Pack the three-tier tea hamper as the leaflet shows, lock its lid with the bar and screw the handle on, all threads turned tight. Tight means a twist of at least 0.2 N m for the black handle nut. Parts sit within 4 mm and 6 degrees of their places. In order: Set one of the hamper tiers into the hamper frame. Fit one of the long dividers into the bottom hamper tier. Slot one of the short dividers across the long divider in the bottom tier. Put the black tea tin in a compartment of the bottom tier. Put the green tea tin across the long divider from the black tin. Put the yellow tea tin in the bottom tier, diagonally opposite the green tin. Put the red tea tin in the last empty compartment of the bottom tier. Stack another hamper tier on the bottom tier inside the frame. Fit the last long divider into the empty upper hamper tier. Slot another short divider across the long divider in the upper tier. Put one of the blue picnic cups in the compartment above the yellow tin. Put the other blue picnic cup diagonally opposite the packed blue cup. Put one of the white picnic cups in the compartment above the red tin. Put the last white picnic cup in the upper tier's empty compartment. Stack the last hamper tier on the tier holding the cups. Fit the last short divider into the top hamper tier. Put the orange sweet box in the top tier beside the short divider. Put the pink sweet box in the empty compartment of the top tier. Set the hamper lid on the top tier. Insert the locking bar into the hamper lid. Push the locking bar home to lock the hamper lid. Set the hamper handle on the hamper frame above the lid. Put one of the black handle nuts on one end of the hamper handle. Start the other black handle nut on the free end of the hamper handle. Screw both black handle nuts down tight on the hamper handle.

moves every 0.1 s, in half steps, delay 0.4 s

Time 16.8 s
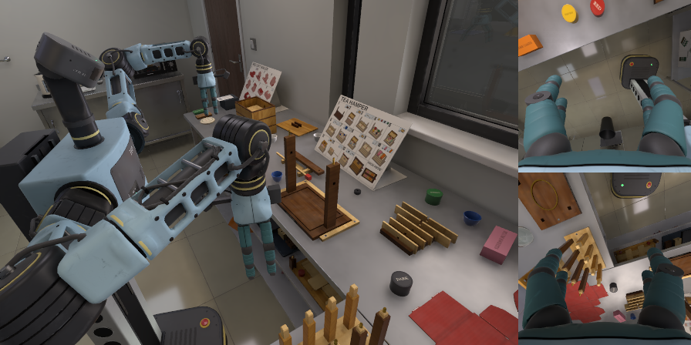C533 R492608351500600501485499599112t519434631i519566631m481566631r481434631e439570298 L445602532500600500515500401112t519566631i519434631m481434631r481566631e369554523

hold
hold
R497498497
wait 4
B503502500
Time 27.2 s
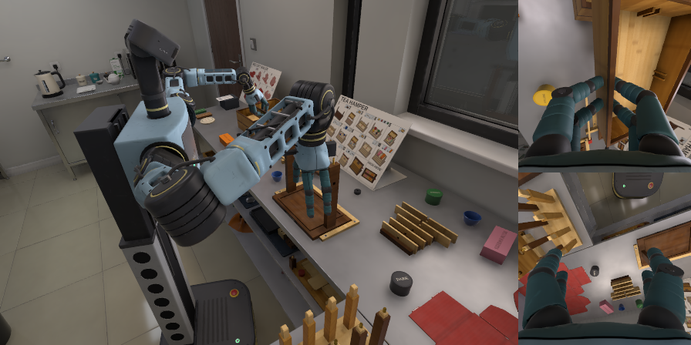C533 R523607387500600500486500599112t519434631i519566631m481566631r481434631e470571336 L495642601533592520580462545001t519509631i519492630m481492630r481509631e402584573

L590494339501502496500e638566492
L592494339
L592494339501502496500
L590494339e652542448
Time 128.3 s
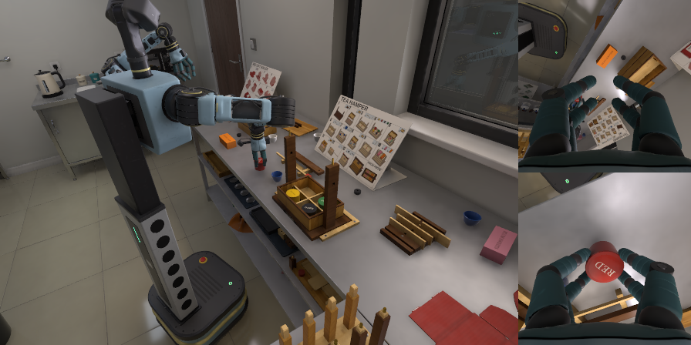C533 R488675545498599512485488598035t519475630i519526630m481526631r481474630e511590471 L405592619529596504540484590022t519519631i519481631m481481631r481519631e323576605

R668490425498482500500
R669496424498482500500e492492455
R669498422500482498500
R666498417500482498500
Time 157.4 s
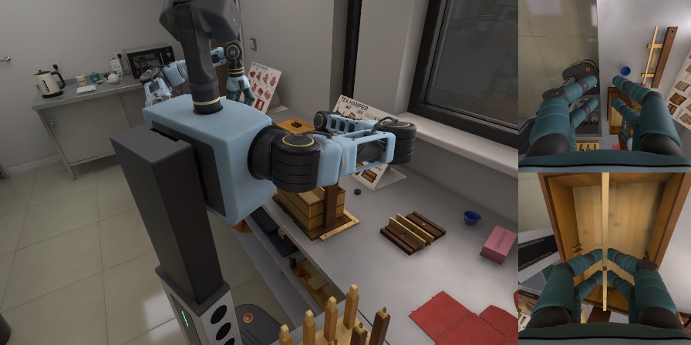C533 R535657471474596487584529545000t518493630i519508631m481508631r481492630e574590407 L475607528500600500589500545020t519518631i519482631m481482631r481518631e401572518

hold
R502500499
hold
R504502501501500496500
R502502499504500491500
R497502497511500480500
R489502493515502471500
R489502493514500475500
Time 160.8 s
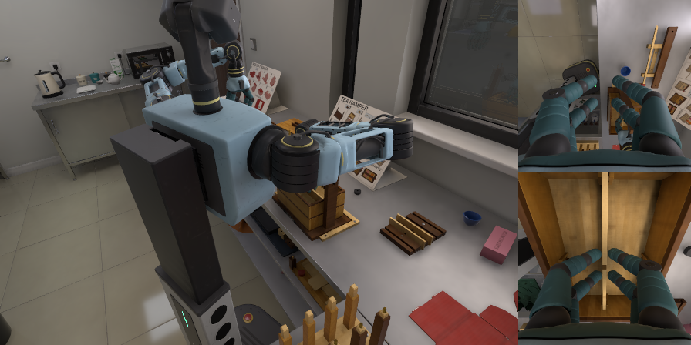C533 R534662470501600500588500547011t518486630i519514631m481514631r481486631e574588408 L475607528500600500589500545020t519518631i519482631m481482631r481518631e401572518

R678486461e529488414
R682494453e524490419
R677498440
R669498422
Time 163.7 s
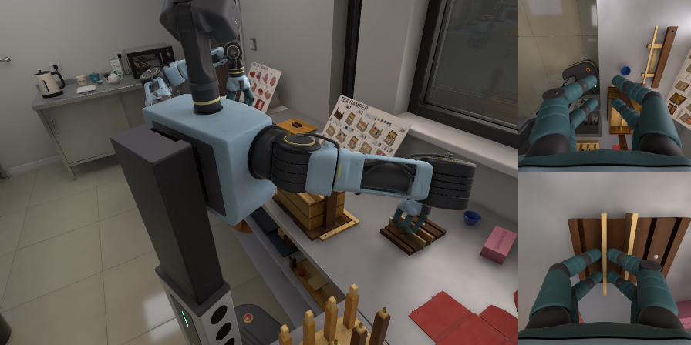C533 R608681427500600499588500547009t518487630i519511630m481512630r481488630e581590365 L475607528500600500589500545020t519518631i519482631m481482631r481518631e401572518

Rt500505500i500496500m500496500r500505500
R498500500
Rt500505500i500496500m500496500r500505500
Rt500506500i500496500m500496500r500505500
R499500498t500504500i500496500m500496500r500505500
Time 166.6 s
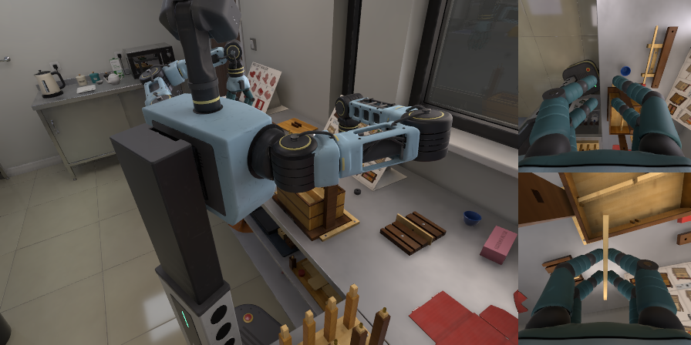C533 R560642464501600500472500596000t518494630i519509630m481508630r481493630e581577391 L475607528500600500589500545020t519518631i519482631m481482631r481518631e401572518

hold
hold
hold
hold
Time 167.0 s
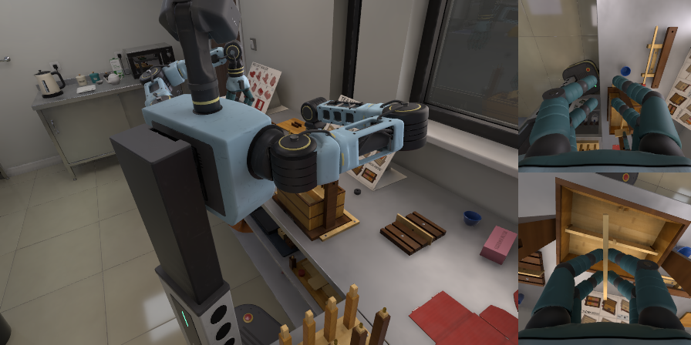C533 R537646468501600500430501571000t518494630i519509630m481508630r481493630e576578403 L474607528500600500589500545020t519518631i519482631m481482631r481518631e401572518

hold
hold
hold
R501500496
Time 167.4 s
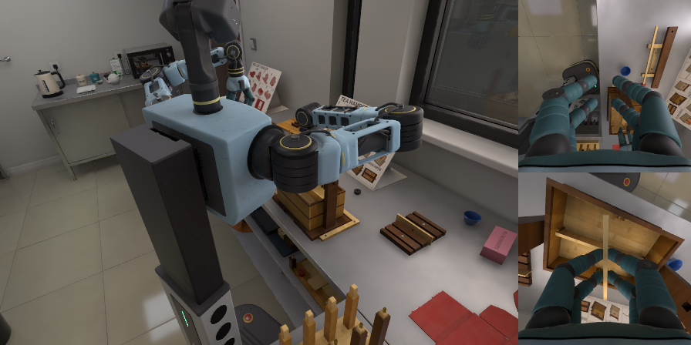C533 R534649468500600501425500566000t518494630i519509630m481508630r481493630e576580405 L475607528500600500589500545020t519518631i519482631m481482631r481518631e401572518

R501500494
hold
R501498496
hold
Rt500523485i500462470m500463471
hold
R500502498
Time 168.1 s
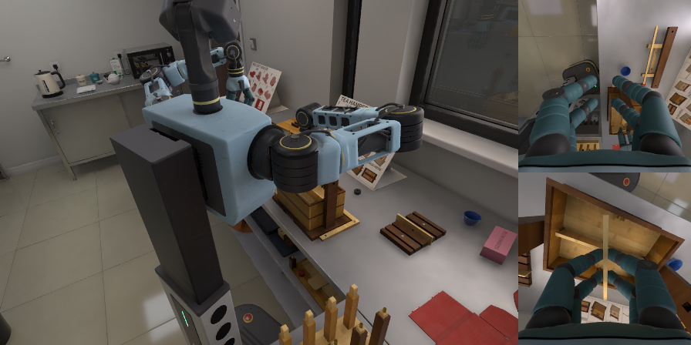C533 R534649468500600501425500566000t518494630i519509630m481508630r481493630e576580405 L475607528500600500589500545020t519518631i519482631m481482631r481518631e401572518

R501512496
R499524496500502498500
R499526496500514498500
R499520498500530498500
R500514498500544500500
R500510498502548500500
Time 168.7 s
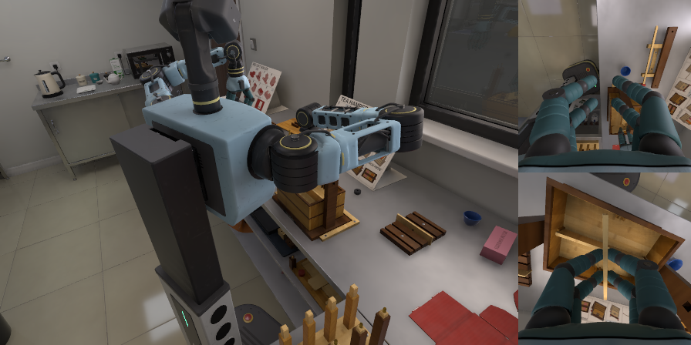C533 R534649468500600501425500566000t518493630i519509630m481508630r481493630e576580405 L475607528500600500589500545020t519518631i519482631m481482631r481518631e401572518

R500510498502546500500
R500512498502538500500
R501516496500526500500
R501518496
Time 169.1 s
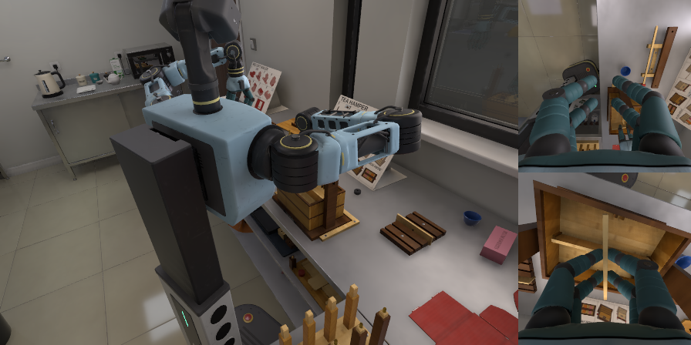C533 R534653468501600501433500575000t518493630i519509630m481508630r481493630e575582405 L475607528500600500589500545020t519518631i519482631m481482631r481518631e401572518

R499514496
hold
hold
hold
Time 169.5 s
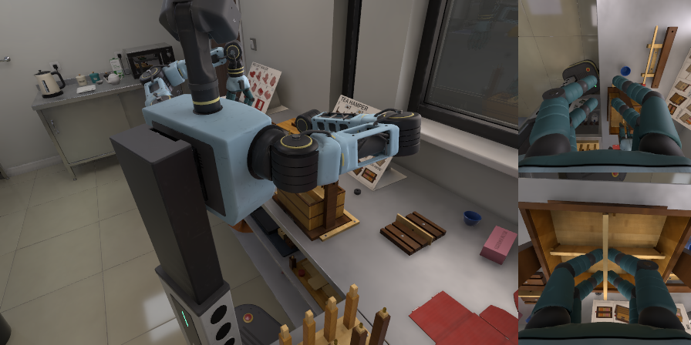C533 R534655468501600501451500587000t518493630i519509630m481508630r481493630e575583405 L475607528500600500589500545020t519518631i519482631m481482631r481518631e401572518

R500502498
R500496498
R500494498
R502496499
R502498499
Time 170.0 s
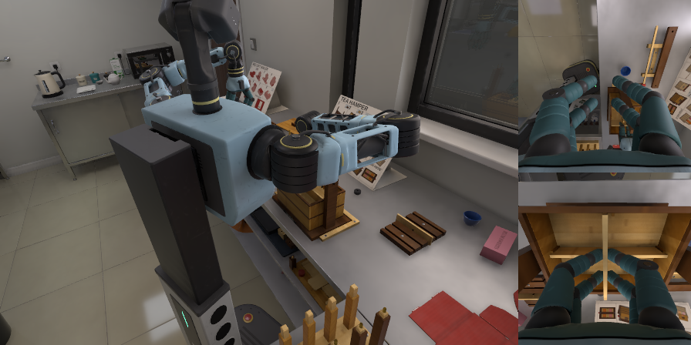C533 R534655468501600501454500589000t518493630i519508630m481508630r481493630e575584405 L474607528500600500589500545020t519518631i519482631m481482631r481518631e401572518

R501502496e500494502
R501508496
R501510496t500523487r500536471
hold
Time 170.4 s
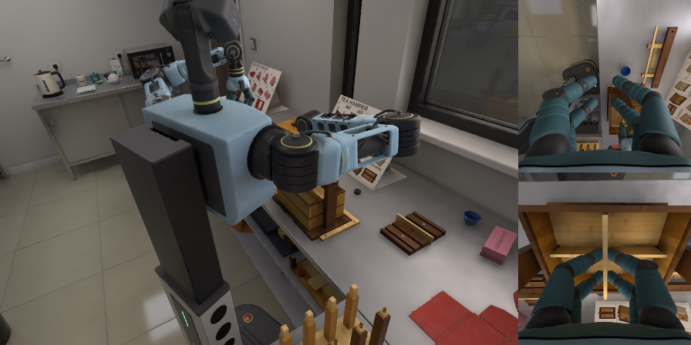C533 R535655468501600501453500588000t518493630i519508630m481508630r481493630e575584405 L475607528500600500589500545020t519518631i519482631m481482631r481518631e401572518

hold
hold
R500502498
R500496498
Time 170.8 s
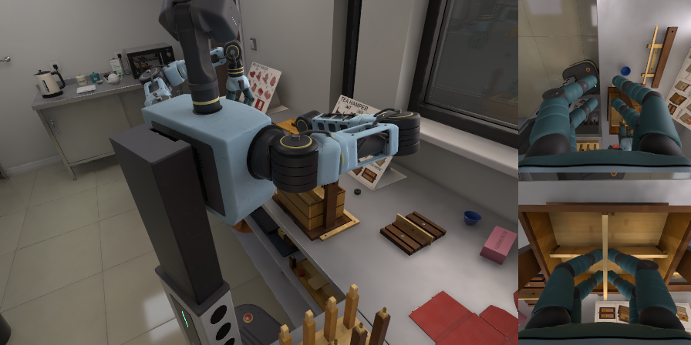C533 R535655468501600501453500588000t518493630i519508630m481508630r481493630e575583405 L474607528500600500589500545020t519518631i519482631m481482631r481518631e401572518

R499494496
R497496495
R495498495
R497504495
R497508495
R499510498
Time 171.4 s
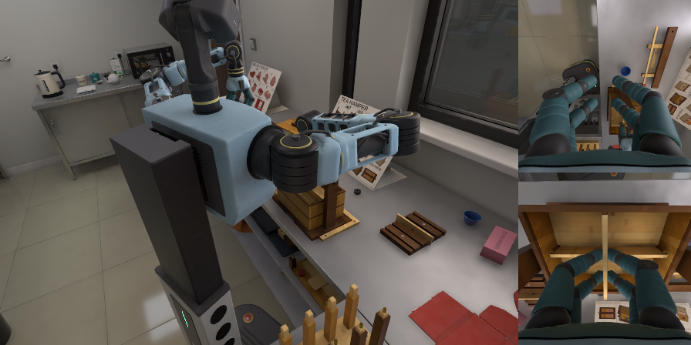C533 R535655468501600501453500588000t518493630i519508630m481508630r481493630e575583405 L475607528500600500589500545020t519518631i519482631m481482631r481518631e401572518

R499508498
hold
hold
hold
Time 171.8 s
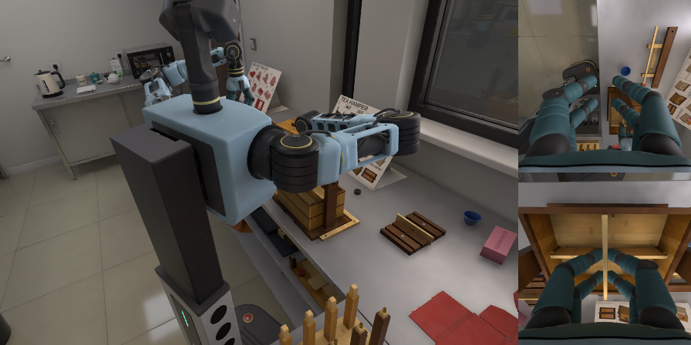C533 R534655468501600501453500588000t518493630i519508630m481508630r481493630e575583405 L474607528500600500589500545020t519518631i519482631m481482631r481518631e401572518

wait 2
R501500494517500508500
R502500492531500516500
R504500491542500522500
R504502491544500523500
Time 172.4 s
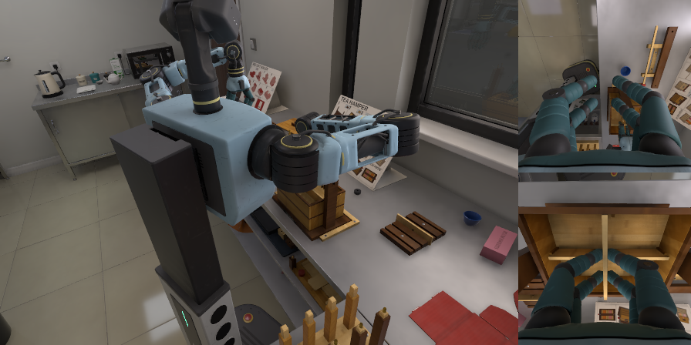C533 R534656468501600501453500588000t518493630i519508630m481508630r481493630e575584406 L475607528500600500589500545020t519518631i519482631m481482631r481518631e401572518

R501506494533500518500
R499508498520500511500
R498508500
hold
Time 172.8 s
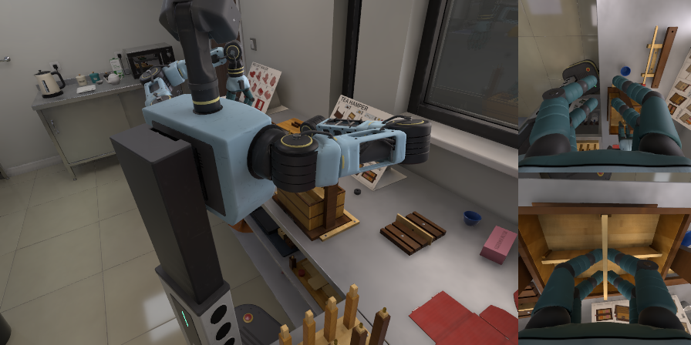C533 R534657468494599515454483587000t518493630i519508630m481508630r481493630e578585399 L474607528500600500589500545020t519518631i519482631m481482631r481518631e401572518

hold
hold
hold
R498500500
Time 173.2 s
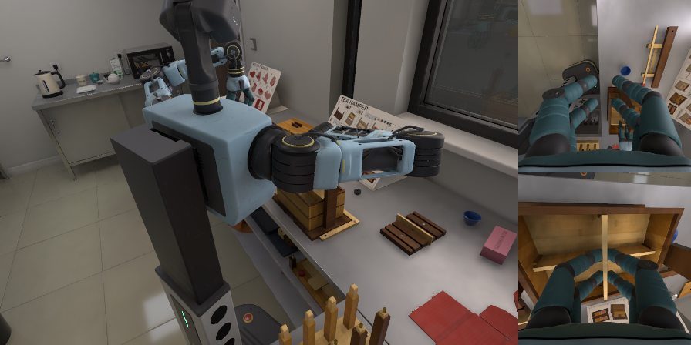C533 R534658468488596527455471585000t518493630i519508630m481508630r481493630e580588390 L475607528500600500589500545020t519518631i519482631m481482631r481518631e401572518

R499498498
R501500496
R502500492
R502500492497500497500m500463470
R501502494493500496500
R498502501480500489500
R496502507471500485500
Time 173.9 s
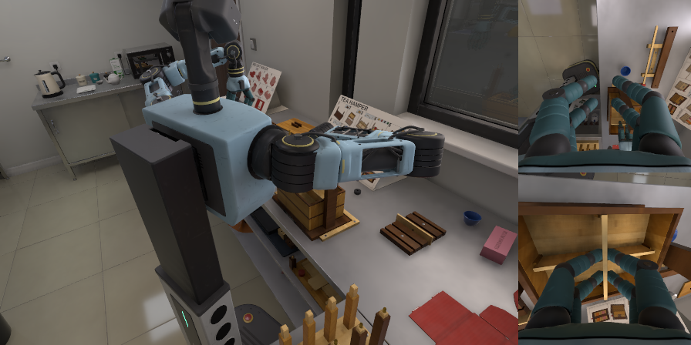C533 R534658468488596527455471585000t518493630i519508630m481508630r481493630e581588390 L475607528500600500589500545020t519518631i519482631m481482631r481518631e401572518

R494502507473500485500
hold
hold
hold
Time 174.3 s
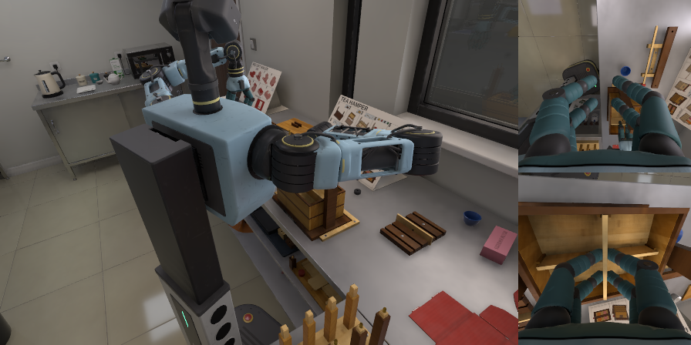C533 R535658467490597521455476586000t518493630i519508630m481508630r481493630e580588391 L475607528500600500589500545020t519518631i519482631m481482631r481518631e401572518

hold
hold
R500502500495500497500e494492517
R497504503489500493500
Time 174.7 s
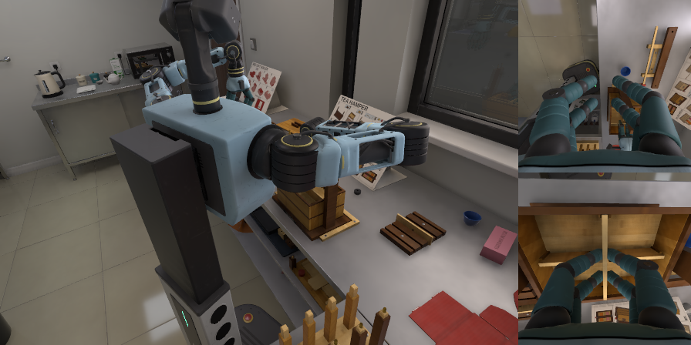C533 R534658468495599512454488588000t518493630i519508630m481508630r481493630e578587399 L475607528500600500589500545020t519518631i519482631m481482631r481518631e401572518

R497506503487500493500
R497508503489498493500
R497508503487498493500
R497506505483500492500
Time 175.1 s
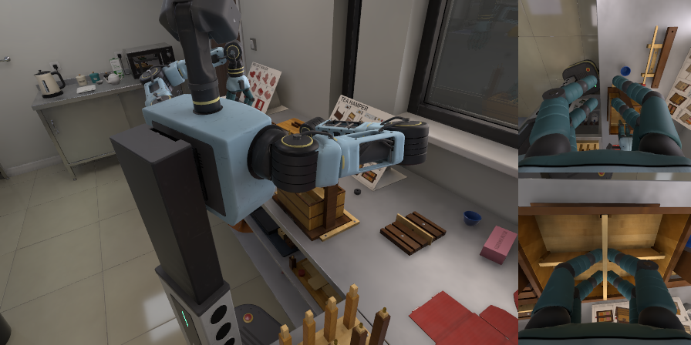C533 R534658468496599511454489588000t518493630i519508630m481508630r481493630e578586400 L474607528500600500589500545020t519518631i519482631m481482631r481518631e401572518

R494504507482500489500
R494504507484500490500
R496506501493500496500
R499506496503500503500
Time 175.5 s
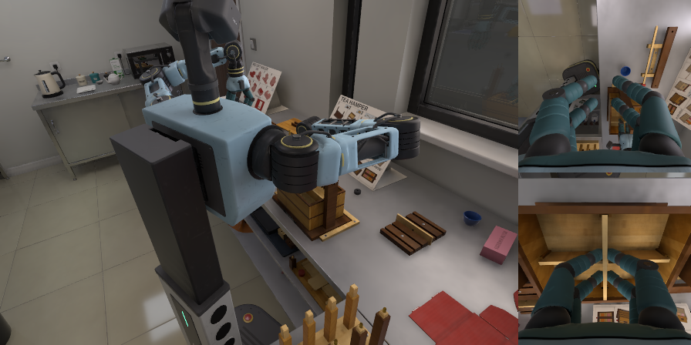C533 R534660469500600503453497588000t518493630i519508630m481508630r481493630e575586405 L475607528500600500589500545020t519518631i519482631m481482631r481518631e401572518

R499504494509500504500r500537470
hold
hold
hold
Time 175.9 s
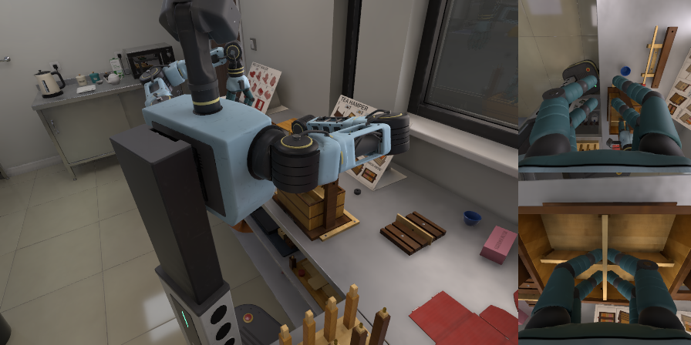C533 R533660470504600495454506589000t518493630i519508630m481508630r481493630e572585411 L475607528500600500589500545020t519518631i519482631m481482631r481518631e401572518

hold
R500508498501498502500
R501516496503498503500
R501520496
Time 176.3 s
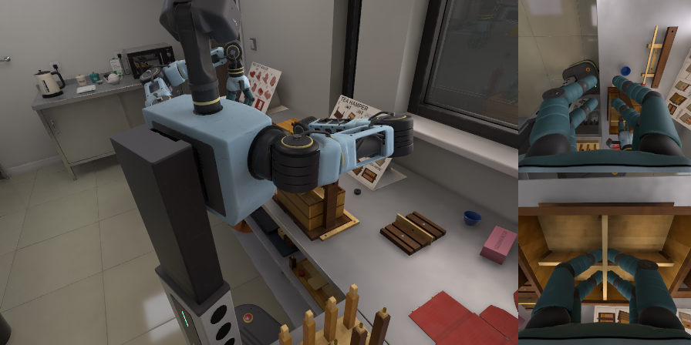C533 R533661469502600499454502589000t518493630i519508630m481508630r481493630e573586409 L475607528500600500589500545020t519518631i519482631m481482631r481518631e401572518

R501518496
R500512498
hold
hold
hold
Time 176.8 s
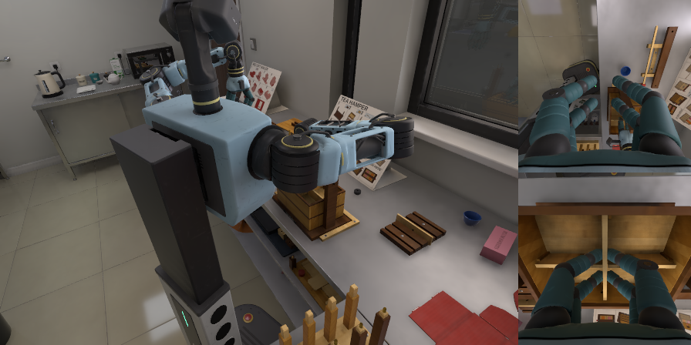C533 R534663469501600500453500588000t518493630i519508630m481508630r481493630e574587408 L475607528500600500589500545020t519518631i519482631m481482631r481518631e401572518

Rt500517491i500470480m500470480r500530479 L515532496500500502500t500506500i500494500m500494500r500507500
R500498498t500506498i500489495m500489495r500511495 L534568494499502504500t500518500i500482500m500482500r500519500
Rt500499500i500501500m500501500r500499500 L556612491499502506500t500518500i500482500m500482500
R500494498t500497500i500503500m500503500r500497500 L573642489497504505500m500486500
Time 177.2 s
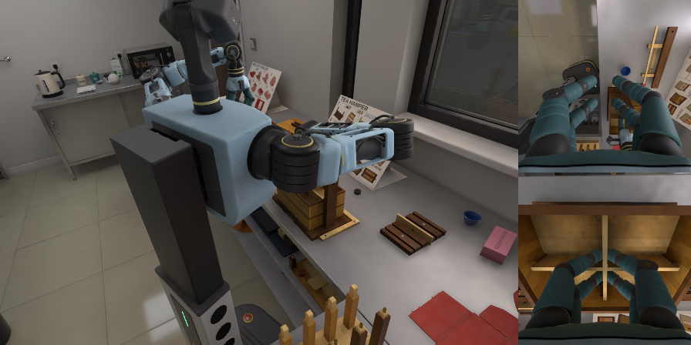C533 R534664469501600501453500588000t518493630i519508630m481508630r481493630e574588408 L475607528500600500589500545020t519518631i519482631m481482631r481518631e401572518

R503474497t500495500i500505500m500505500r500495500 L581662487496504507500e578536525
R510450494t500490500i500509500m500509500r500491500 L583670487496504507500e593540525
R540426489r500491500 L584674485496506507500e601544518
R578414482t500495500i500505500m500505500r500494500e527456449 L584674485499506506500
